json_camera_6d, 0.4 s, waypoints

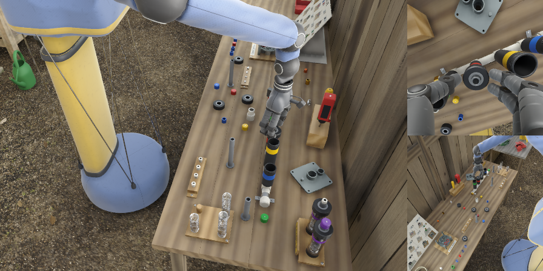R 259 -31 1256, 1 71 70, -63 55 -55, 51, tips 0 -38 177, 15 36 178, -15 36 178. Base. Camera 1019, 0 -71 -70
{"arm": {"position": [0.259, -0.031, 1.256], "rotation": [0.780, 0.436, -0.448, -0.626, 0.550, -0.553], "gripper": 0.051, "thumb": [0.000, -0.038, 0.177], "index": [0.015, 0.036, 0.178], "middle": [-0.015, 0.036, 0.178]}, "base": [0.000, 0.000, 0.000]}

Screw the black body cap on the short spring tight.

{"arm": {"position": [0.259, -0.032, 1.256], "rotation": [0.775, 0.442, -0.452, -0.632, 0.548, -0.548], "gripper": 0.045, "thumb": [0.000, -0.033, 0.177], "index": [0.015, 0.032, 0.178], "middle": [-0.015, 0.032, 0.178]}, "base": [0.000, 0.000, 0.000]}
